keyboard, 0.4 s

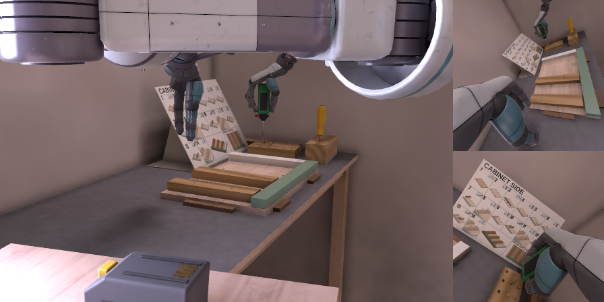R 130 234 1817, -1 100 4, -90 -3 44, 35, tips 7 27 152, 30 78 153, 8 87 155. L -86 195 1134, 0 100 0, 19 0 -98, 60, tips 21 -18 154, 29 -98 155, 6 -98 154. Base. Camera 1259, 0 21 98, 100 0 0

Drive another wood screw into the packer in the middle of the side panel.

R> d1 r33 x15 L> x1
